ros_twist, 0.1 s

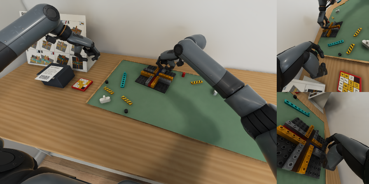R 716 11 41, 19 -2 -98, 44 90 7, 3, tips 17 31 107, 25 57 109, 6 44 65, -13 41 59. L 577 378 124, 1 0 -100, -62 79 0, 7, tips 17 -30 107, 25 -63 109, 6 -44 75, -13 -40 67. Base. Camera 127 19 457, 66 16 -73, 24 -97 0

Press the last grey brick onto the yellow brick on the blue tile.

right_twist: {linear: {x: 0.000, y: 0.009, z: -0.018}, angular: {x: 0.00, y: 0.00, z: -0.06}}
right_gripper: {position: 0.000}
right_thumb: {thumb_x: 0.000, thumb_y: 0.000, thumb_z: 0.000}
right_index: {index_x: 0.000, index_y: 0.000, index_z: 0.000}
right_middle: {middle_x: 0.000, middle_y: 0.000, middle_z: 0.000}
right_ring: {ring_x: 0.000, ring_y: 0.000, ring_z: 0.000}
left_twist: {linear: {x: 0.000, y: 0.000, z: 0.000}, angular: {x: 0.00, y: 0.00, z: 0.00}}
left_gripper: {position: 0.007}
left_thumb: {thumb_x: 0.000, thumb_y: 0.000, thumb_z: 0.000}
left_index: {index_x: 0.000, index_y: 0.000, index_z: 0.000}
left_middle: {middle_x: 0.000, middle_y: 0.000, middle_z: 0.000}
left_ring: {ring_x: 0.000, ring_y: 0.000, ring_z: 0.000}
cmd_vel: {linear: {x: 0.000, y: 0.000}, angular: {z: 0.00}}
